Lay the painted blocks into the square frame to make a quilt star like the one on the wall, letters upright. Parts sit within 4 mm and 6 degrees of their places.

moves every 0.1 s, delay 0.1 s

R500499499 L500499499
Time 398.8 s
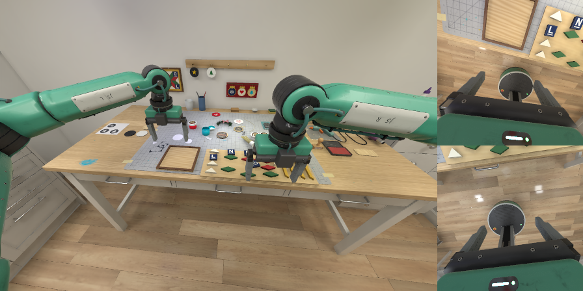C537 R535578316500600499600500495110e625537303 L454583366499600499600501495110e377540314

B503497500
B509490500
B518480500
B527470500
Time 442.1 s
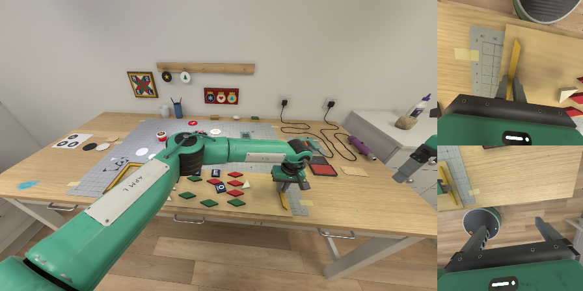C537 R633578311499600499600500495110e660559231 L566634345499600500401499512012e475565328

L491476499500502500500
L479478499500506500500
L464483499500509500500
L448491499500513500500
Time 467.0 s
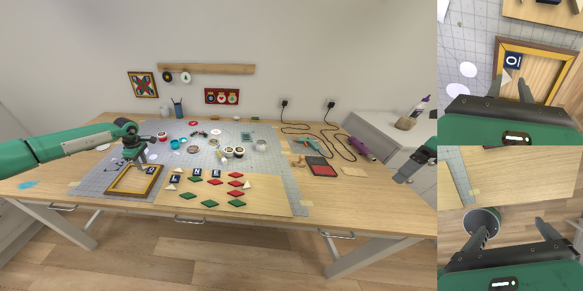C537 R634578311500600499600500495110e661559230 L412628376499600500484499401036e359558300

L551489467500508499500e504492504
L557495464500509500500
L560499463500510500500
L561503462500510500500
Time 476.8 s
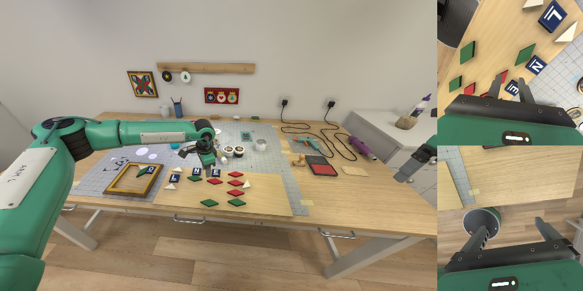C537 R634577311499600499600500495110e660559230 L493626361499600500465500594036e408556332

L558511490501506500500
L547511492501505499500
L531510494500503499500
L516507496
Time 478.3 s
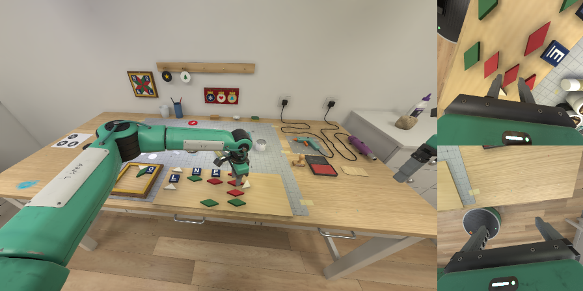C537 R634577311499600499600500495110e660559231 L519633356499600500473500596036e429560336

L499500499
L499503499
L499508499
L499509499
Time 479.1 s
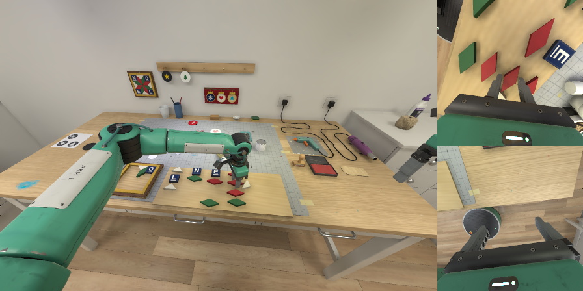C537 R634577311499600499600500495110e660559231 L519637356499600500474500597036e429563336

hold
L499499499
hold
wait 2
L499493499
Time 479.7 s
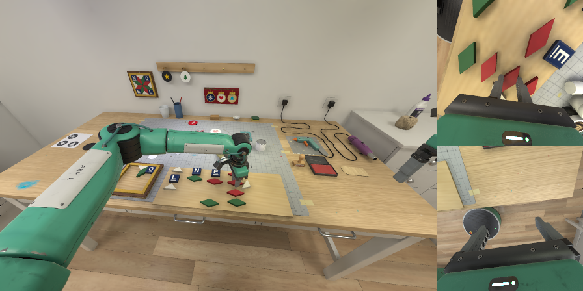C537 R634577311499600499600500495110e660559231 L519637356499600500474499597028e429563336

L498486499e500491501
L496479499e498488500
L491476499500499500500e492487499
L479479501500497500500e482489498
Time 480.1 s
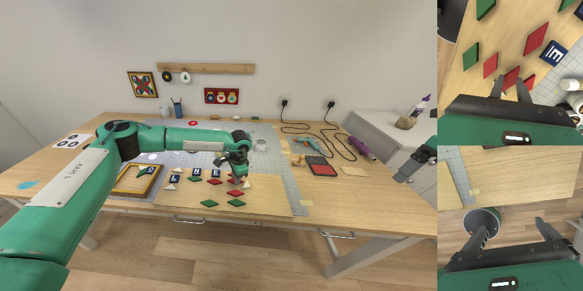C537 R634578311499600499600500495110e660559230 L518631356499600500474499597028e427559336

L464483503499496500500e467490495
L448490504499495500500
L436497505500494500500
L431499505500493500500
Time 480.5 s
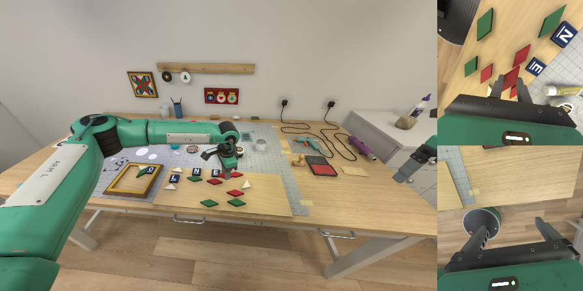C537 R633578311499600499600501495110e660559230 L500625358499600500468500595028e408555332

L430499505500492500500
L430499506500492500500
L430500506500493500500e450499473
L429500506500493501500e454497471
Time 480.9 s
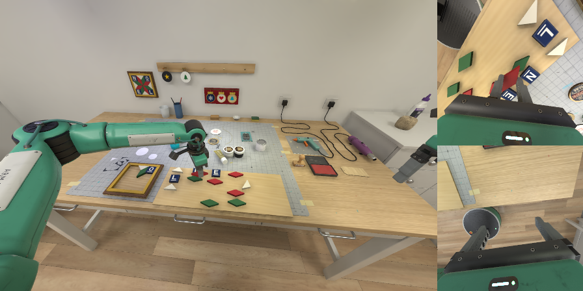C537 R634578311499600499600501495110e660559230 L471625362500600500457500590028e384555321

L430499506500493501500
L429501506500493500500
L430504506500493500500
L431507506500493501500
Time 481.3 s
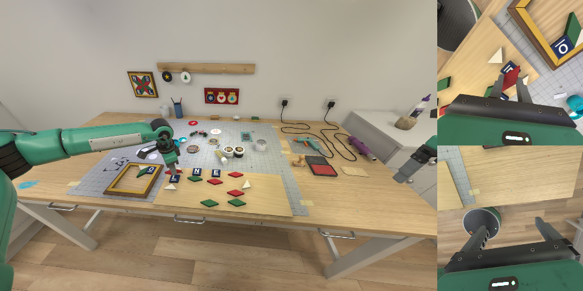C537 R634578311499600499600501495110e660559230 L440626365500600500448500585028e365556307

L434508506500493501500e474502471
L445510504500494500500
L457510503500495500500
L474508502
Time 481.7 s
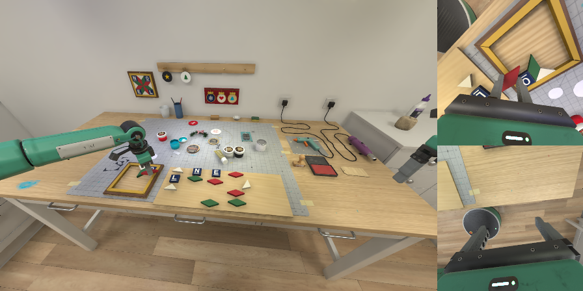C537 R634578311500600499600500495110e661559231 L413630368500600499439500579028e356558296

L487505501
L496502499500499501500
L499500499
hold
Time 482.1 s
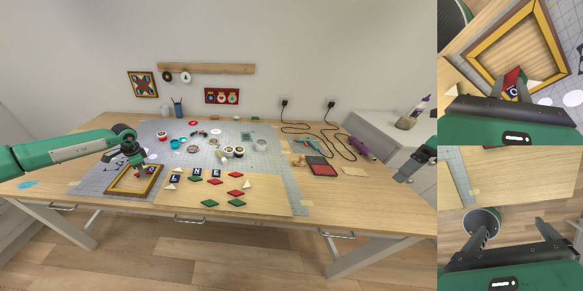C537 R634578311500600499600500495110e661559230 L409632368499600499438500579028e355558295

hold
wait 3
L501499499
hold
hold
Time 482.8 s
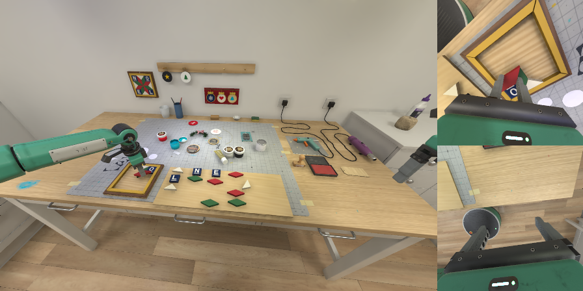C537 R634578311500600499600500495110e661559230 L410632368499600499438500579028e355558295

hold
L499503499
L499507498
L499508498
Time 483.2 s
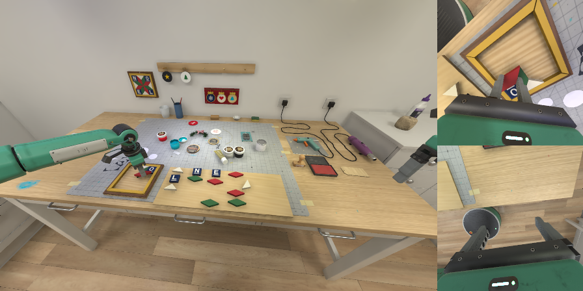C537 R634578311500600499600500495110e661559231 L410634368499600499438500579028e355559295

L500506499
L501504501
L501502503
L501501504
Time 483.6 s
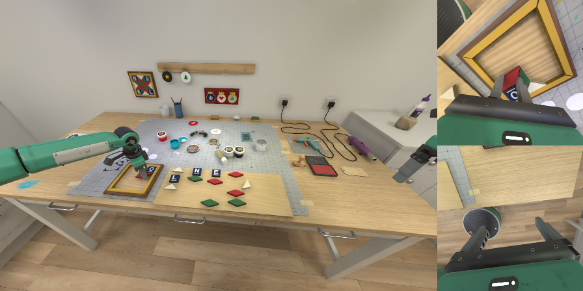C537 R634578311500600499600500495110e661559230 L410636369499600499438500579028e356560296

L501500503
hold
hold
hold
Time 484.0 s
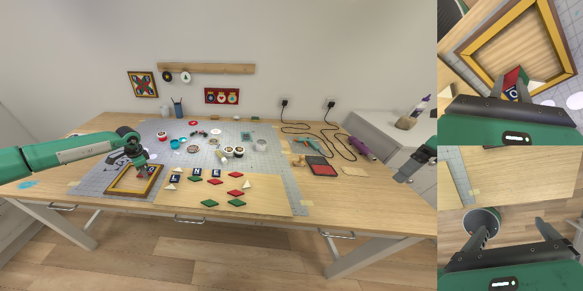C537 R634578311500600499600500495110e661559230 L410636370499600499438500579028e356560297

L500499499500500500510
L500499499500500500508
hold
hold
L500496499
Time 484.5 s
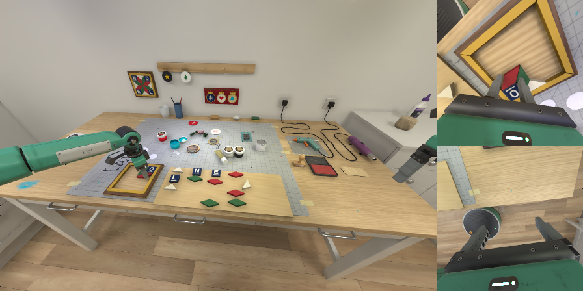C537 R634578311500600499600500495110e661559230 L411636370499600499438500579036e356560297

L500491499
L506485498
L514479497500499499500
L528478495500498500500e509490511
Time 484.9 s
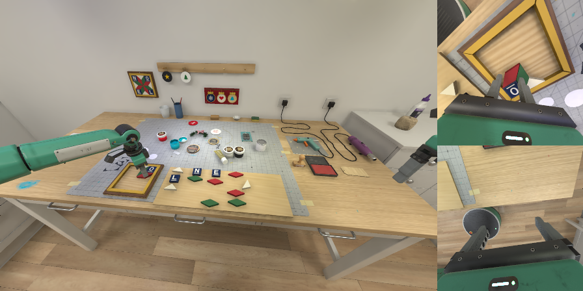C537 R634578311500600499600500495110e661559230 L412632370499600499438500578036e357558297

L542482494500497500500e515489518
L553489492500496500500
L560495491500495500500
L562499491500495500500
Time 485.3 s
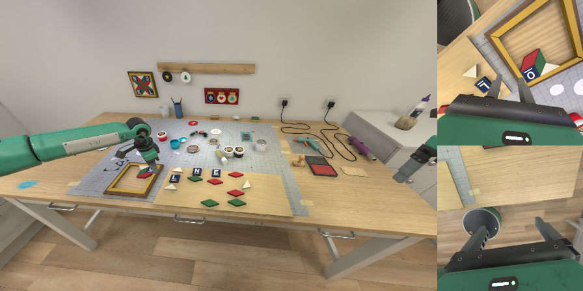C537 R634578311500600499600500495110e660559231 L432625367499600500434500575036e365555307

L563500491500495499500
L563499491500496499500e538498531
L563499491500496500500e541496530
L563499491501495500500e545497529
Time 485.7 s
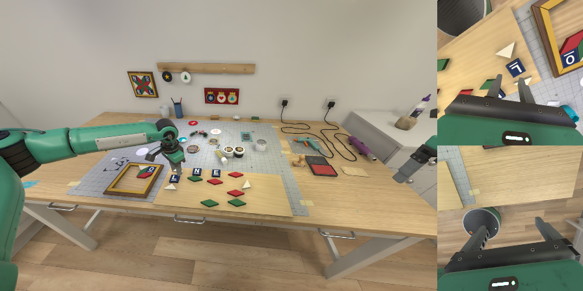C537 R634578311500600499600500495110e660559230 L459625363499600499429500570036e381554320

L563499491501495499500
L562499491500495499500
L563499490500495499500
L562501491500495500500
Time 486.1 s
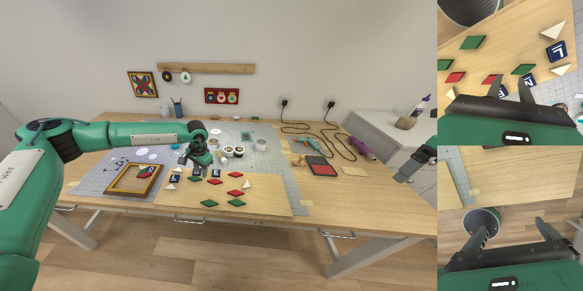C537 R634578311500600499600500495110e660559230 L487625359499600500424499565036e402555330

L563503491500496500500
L562506491500496499500
L561509491501495499500
L554511492501496499500e553507505
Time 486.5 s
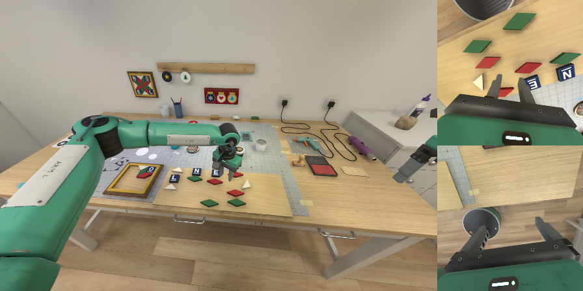C537 R634578311500600499600500495110e660559230 L514627355499600500419499559036e427558336

L544511493500497499500
L530509495500497499500
L515507497
L505504498
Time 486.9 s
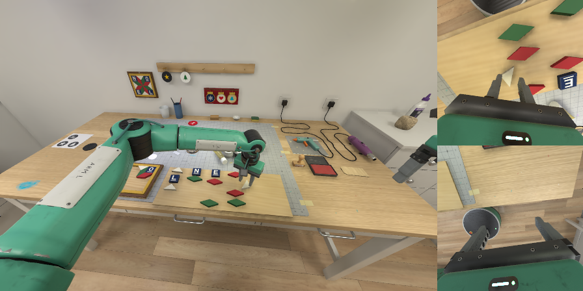C537 R633578311499600499600500495110e660559230 L531632353499600500417500555036e441560336

L501501499
hold
L499499499
hold
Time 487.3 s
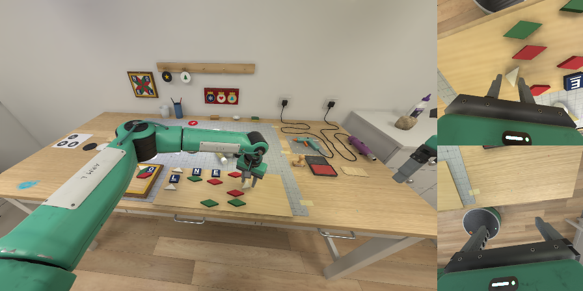C537 R633578311500600499600500495110e660559230 L532633353500600500417500555036e441561336

hold
hold
L498499499
hold
hold
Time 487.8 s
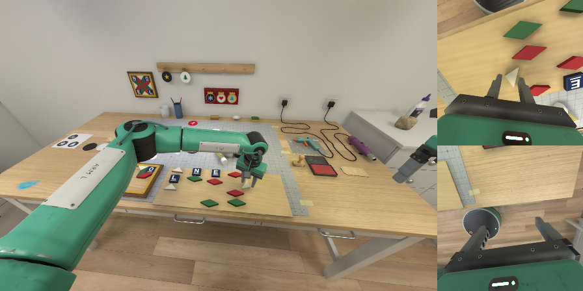C537 R634578311499600499600500495110e660559230 L532633352500600500417500555036e441561336

hold
L499503499
L499508499
L498509499
L498507499
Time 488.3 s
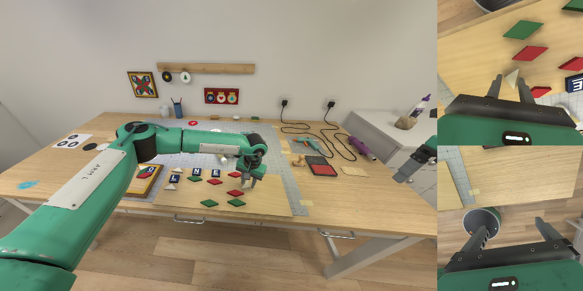C537 R634578311499600499600500495110e660559230 L532636352500600500417500555036e441562336

L499503500
hold
L499499499
L499499499501500500487
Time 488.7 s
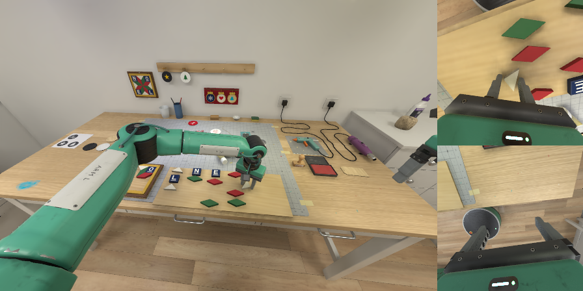C537 R634578311499600499600500495110e660559230 L532637353500600500417500555036e441563336

L499499499
L499499499500500500500
hold
hold
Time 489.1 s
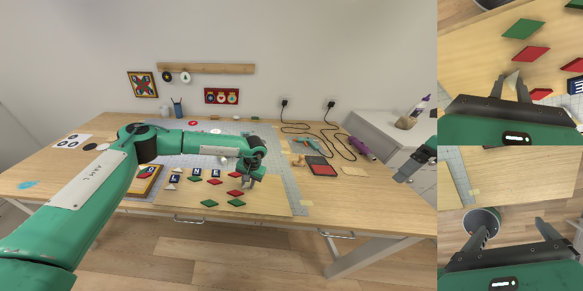C537 R634578311499600499600500495110e660559230 L531637353500600500417499555028e441563336

hold
L499493499
L499486499
L496479499500502500500
L491476499500505500500
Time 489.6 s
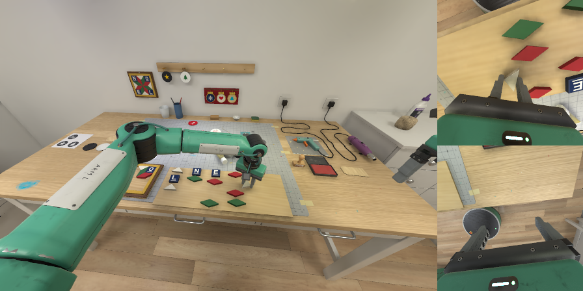C537 R634578311499600499600500495110e660559230 L531633353500600500417499556028e440560336

L480478500500513500500
L466483502500521500500
L450491504500531500500
L440497505499538500500
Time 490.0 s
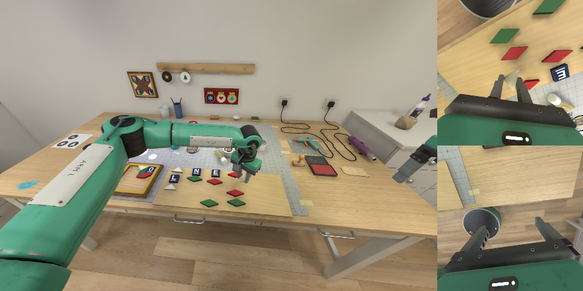C537 R633578311499600499600501495110e660559230 L521625354500600501432499574028e426556336

L435499505499542501500
L435499504500543501500
L434499504500543500500e445498483
L433499504500543500500e446497479
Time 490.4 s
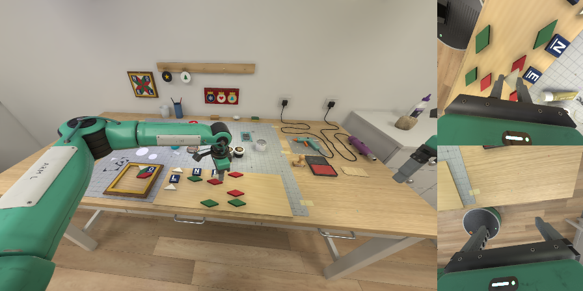C537 R634578311499600499600501495110e660559230 L493625356500600500489500599028e401556330

L433499505500544500500
L433500505499544501500
L433499505499543501500
L433500505500544500500
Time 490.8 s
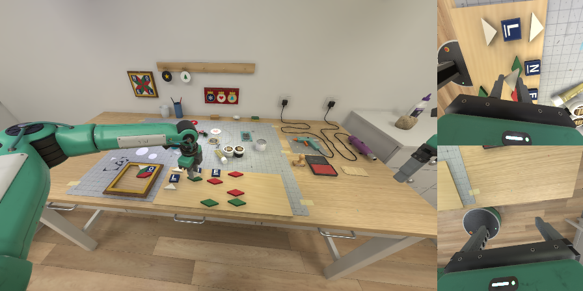C537 R634577311499600499600501495110e660559231 L465625359500600499551501586028e379556318

L433501505500544500500e460502468
L434504505500543501500e466500469
L435507505500543500500e468502468
L438510505500541500500e473504470
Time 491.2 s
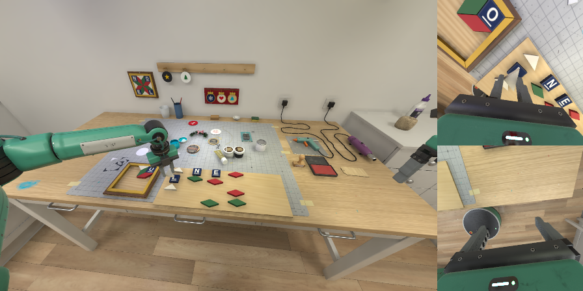C537 R634577311499600499600500495110e660558231 L437626362500600499592501538028e362557304

Re500498502 L447509504500535500500
L460510502500527501500e487507484
L475507502501517501500e493506491
L488506500500509500500
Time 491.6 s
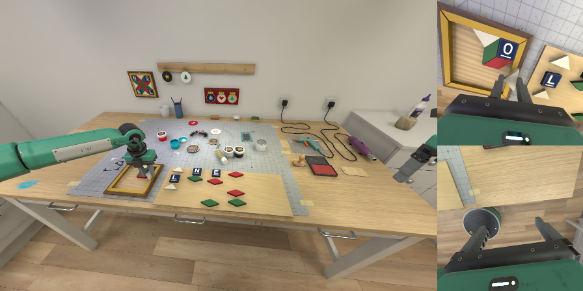C537 R634578311500600499600500495110e661559230 L416631364500600499600500492028e355559296

L496501500
L499500499
hold
hold
hold
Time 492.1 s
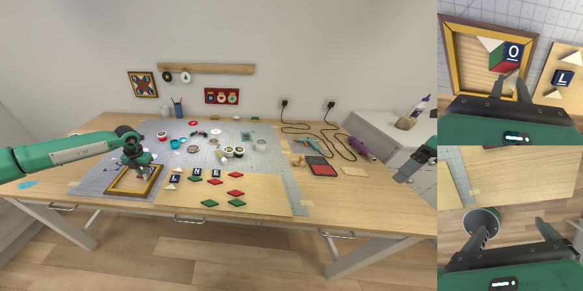C537 R634578311500600499600500495110e661559230 L414632364500600499599500487028e355559295

hold
L501499500
hold
hold
hold
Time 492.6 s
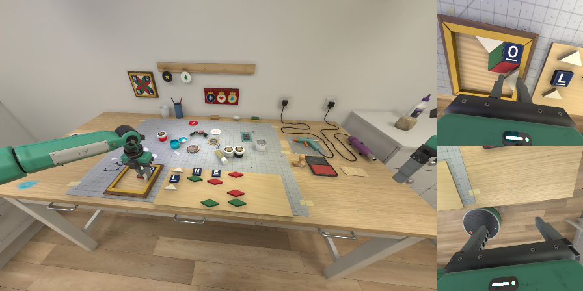C537 R634578311500600499600500495110e660559230 L415632365500600499599500487028e355559295

L500503498
L500507498500501500500
L499508498
L499507499
L500504500
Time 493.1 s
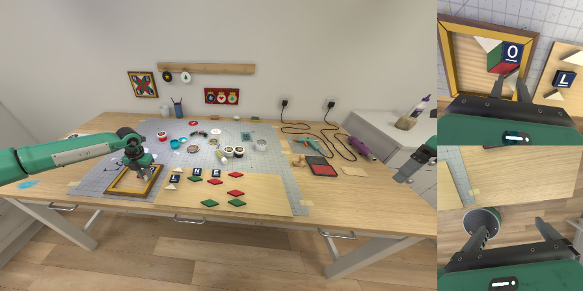C537 R634578311500600499600500495110e661559230 L415635364500600498599500487028e355560296

L501502502
L502500502
L501499501
L500499500
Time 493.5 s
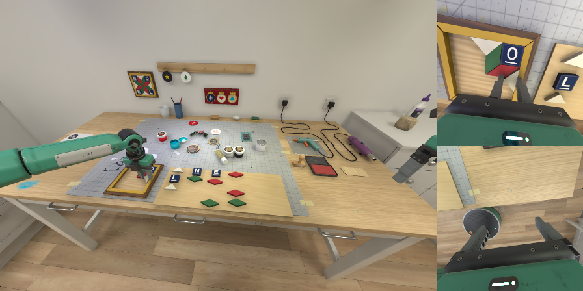C537 R634578311500600499600500495110e660559230 L415636365500600498599500487028e356561297

L500499500
hold
hold
L500499499500500500510
L500499499500500500508
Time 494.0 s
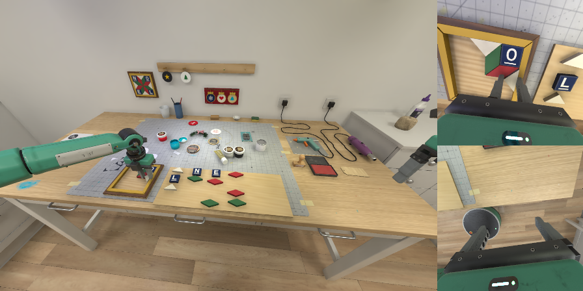C537 R634578311500600499600500495110e661559230 L415636365500600498599500487035e356561297

hold
hold
hold
L500494499
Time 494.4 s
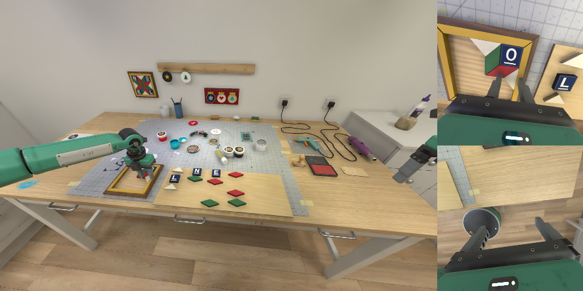C537 R634578311500600499600500495110e661559230 L415636365500600498599500487036e356561297

L502488499501500500513
L508482498501499500500
L516479498
L529481499500498500500
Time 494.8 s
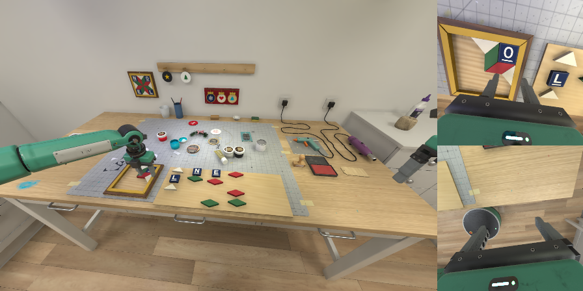C537 R634578311500600499600500495110e661559231 L419629365500600499599500487049e357559298

L540488498500497500500
L547499498500496500500e524496527
L547507498500496500500
L541512498500497500500
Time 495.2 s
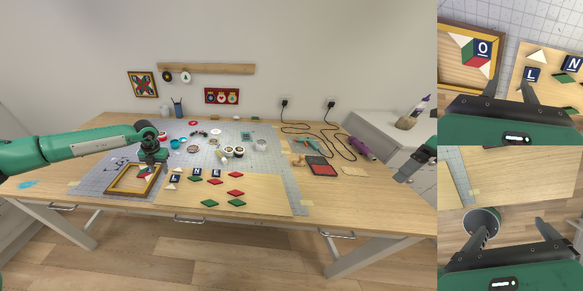C537 R634577311500600499600500495110e660559231 L438628365499600499600501493049e366557308

L531513498500498500500
L519511498
L509506499
L502503499501500499500
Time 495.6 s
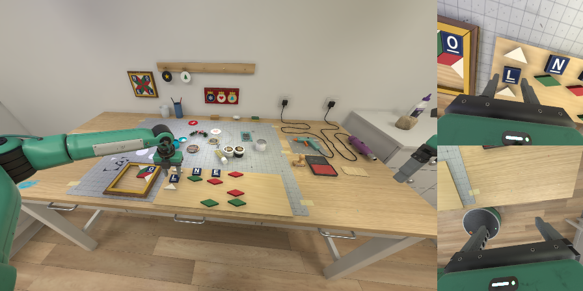C537 R634577311499600499600500495110e660559230 L448632364499600499600501495049e372559313

hold
hold
hold
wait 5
L499504499
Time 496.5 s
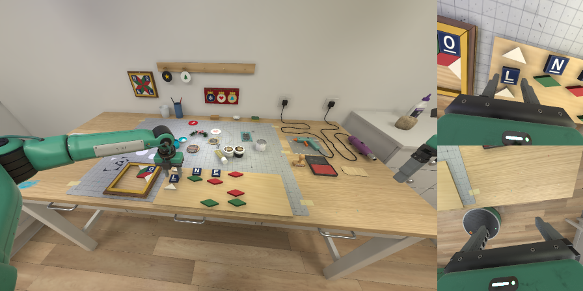C537 R634577311499600499600500495110e660559231 L448633364499600500600501495049e371559313

L499508499
L499509499
L499507500
L499504500
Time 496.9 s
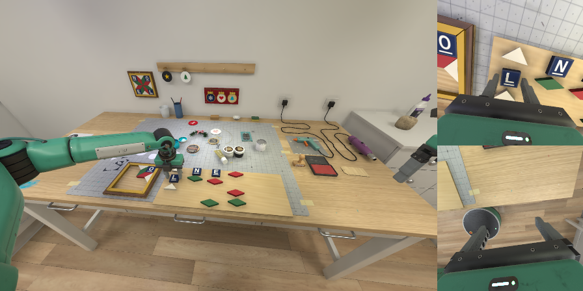C537 R634577311499600499600500495110e660559230 L447636364499600500600501495049e372561313

L499501499
hold
L499500499500500500487
hold
hold
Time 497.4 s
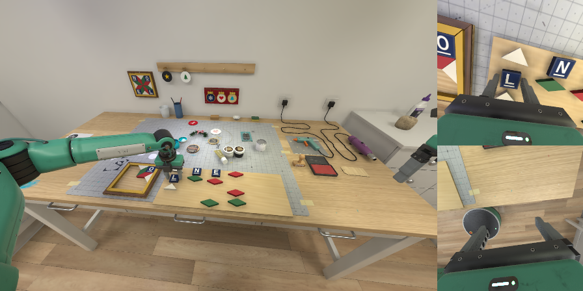C537 R634577311499600499600500495110e660559231 L447637364499600500600501495041e372561313

hold
L499499499500500500495
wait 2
L500493499
L499487498
L497480498
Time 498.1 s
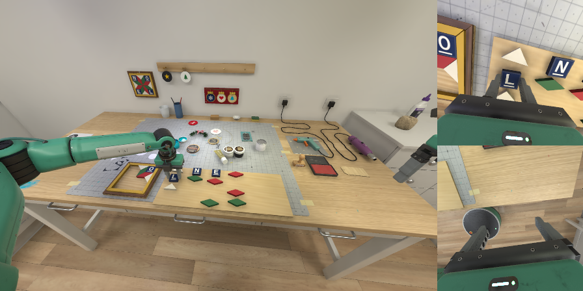C537 R634577311499600499600500495110e660559230 L447634364499600500600501495041e371560313

L493475497
L484477495500501500500
L473484491
L462494487500502500500e474496474
